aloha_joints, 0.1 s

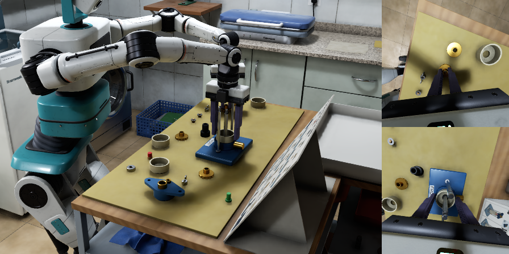R joints 109 7 -121 62 -59 76 -23, 561 -61 74, 0 0 -100, 93 -36 0, 67. L joints 96 44 -102 79 -84 83 -46, 543 287 32, 0 0 -100, 99 16 0, 17. Torso joints 319. Base. Camera 624 -1388 713, -12 90 -42, 99 13 1
[1.679, 0.762, -1.784, 1.387, -1.470, 1.451, -0.797, 0.13, 1.910, 0.118, -2.112, 1.087, -1.026, 1.321, -0.400, 0.52, 0.319, 0.000, 0.000, 0.000]

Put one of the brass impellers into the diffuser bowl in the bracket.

[1.680, 0.763, -1.784, 1.388, -1.470, 1.451, -0.797, 0.00, 1.920, 0.119, -2.107, 1.085, -1.022, 1.332, -0.401, 0.57, 0.319, 0.000, 0.000, 0.000]
